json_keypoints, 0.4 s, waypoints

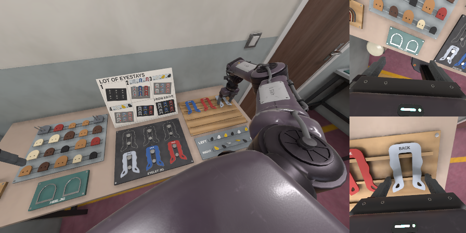R 443 -664 20, 0 0 -100, -28 -96 0, 84. L 445 360 274, 0 0 -100, 0 -100 0, 110. Base. Head -31 53. Camera 119 -40 634, 51 -32 -80, -52 -85 0
{"right": {"points": [442.6, -663.8, 140.0, 457.4, -613.8, 20.0, 427.8, -713.9, 20.0]}, "left": {"points": [445.4, 360.4, 394.0, 445.1, 295.3, 274.0, 445.2, 425.3, 274.0]}, "base": [0.0, 0.0, 0.000], "head": [-0.548, 0.920]}

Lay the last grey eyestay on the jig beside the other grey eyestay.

{"right": {"points": [442.5, -664.2, 139.4, 453.1, -628.0, 19.4, 431.8, -700.3, 19.4]}, "left": {"points": [445.8, 360.0, 393.9, 445.7, 294.9, 274.0, 445.7, 424.9, 273.9]}, "base": [0.0, -0.2, 0.000]}
